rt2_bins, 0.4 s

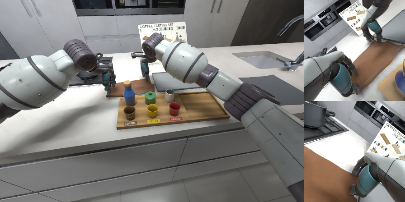R 920 38 961, -1 -1 -100, 97 24 -1, 38, tips 21 29 153, 30 87 155, 6 87 155. L 778 230 974, 1 0 -100, -100 4 -1, 37, tips 21 -29 153, 30 -87 154, 6 -87 154. Base. Head 0 42. Camera 231 0 1361, 74 0 -67, 0 -100 0

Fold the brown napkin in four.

0 128 128 126 128 128 128 174 128 129 128 128 128 128 128 128 128 128 128 128 128 128 128 174 128 128 128 128 128 128 128 128 128 128 128 128 128 128
